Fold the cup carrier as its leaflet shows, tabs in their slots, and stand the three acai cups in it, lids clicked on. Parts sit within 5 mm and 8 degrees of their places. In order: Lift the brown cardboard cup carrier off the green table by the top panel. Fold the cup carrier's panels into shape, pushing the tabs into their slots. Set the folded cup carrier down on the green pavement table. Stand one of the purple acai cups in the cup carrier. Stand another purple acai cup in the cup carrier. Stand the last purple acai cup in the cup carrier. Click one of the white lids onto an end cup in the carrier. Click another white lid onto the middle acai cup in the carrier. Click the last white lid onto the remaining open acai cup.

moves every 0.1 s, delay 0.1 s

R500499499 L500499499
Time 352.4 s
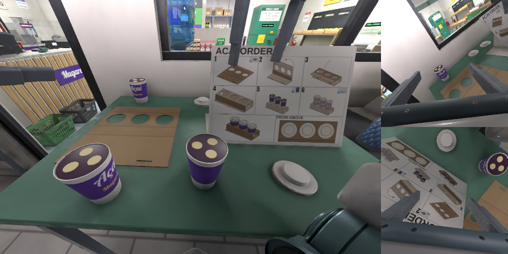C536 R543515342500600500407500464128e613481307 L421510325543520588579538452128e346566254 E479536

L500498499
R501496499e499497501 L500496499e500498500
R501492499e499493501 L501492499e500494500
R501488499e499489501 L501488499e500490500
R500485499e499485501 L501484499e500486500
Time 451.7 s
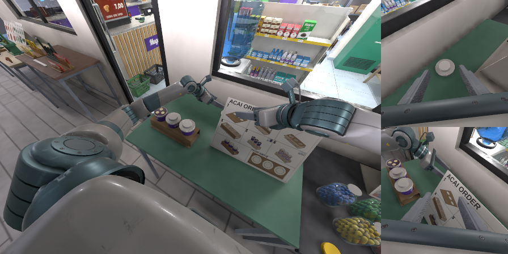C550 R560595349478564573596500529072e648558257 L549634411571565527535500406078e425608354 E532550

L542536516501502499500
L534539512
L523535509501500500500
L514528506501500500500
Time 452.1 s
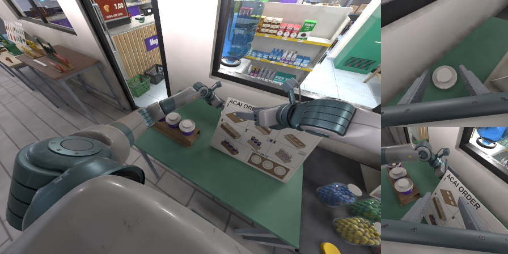C550 R560595349478564573596500529072e647558257 L564647416573564524532499405078e442612355 E532550

L506518504
hold
hold
hold
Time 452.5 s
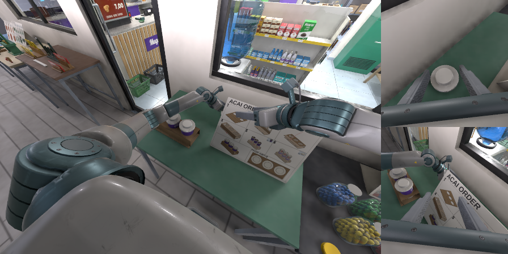C550 R560595349478564573596500530072e648558257 L567653417573564524532500405078e447615354 E532550

L499499499
hold
hold
hold
L499498500
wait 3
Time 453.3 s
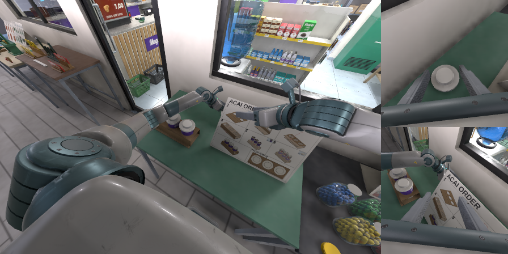C550 R560595349478564573596500530072e648558257 L567653418573564525532500405078e447615354 E532550

L503509502
L506519504500501500500
L509524504
L509521503
L506513501
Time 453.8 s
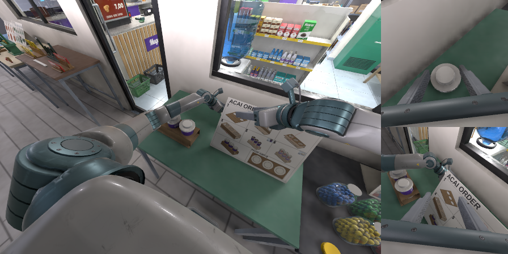C550 R560595349478564573596500529072e648558257 L569658419573564524531500405078e450616353 E532550

hold
hold
L500499499500500500468
hold
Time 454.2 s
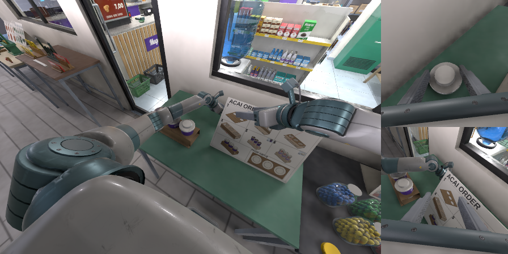C550 R560595349478564573596500530072e648558257 L570662420573564524531500405078e453617352 E532550

hold
hold
hold
hold
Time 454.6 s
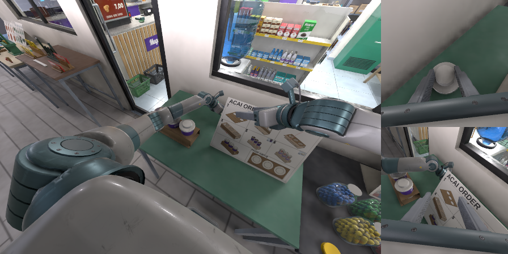C550 R560595349478564573596500530072e648558257 L571662420573564524531500405051e453616352 E532550

hold
L499499499500499500495
hold
hold
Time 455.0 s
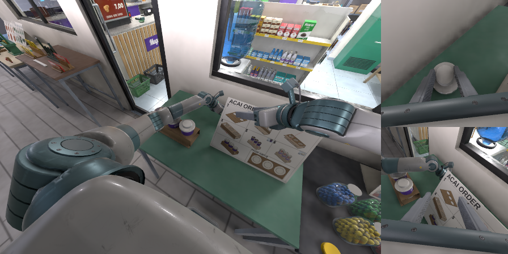C550 R560595349478564573596500530072e648558257 L571662420573564524532500405048e453617352 E532550

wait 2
L499484499
L496470498500498500500
L483462496500497500500
L469465491500496500500
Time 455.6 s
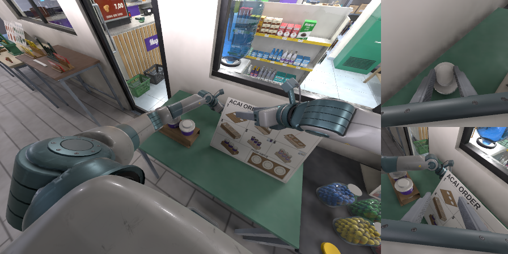C550 R560595349478564573596500530072e648558257 L570658420572564525533500406048e451615353 E532550

L454470488500496500500
L446475486500496500500
L441478485499497500500
L440479485499497500500
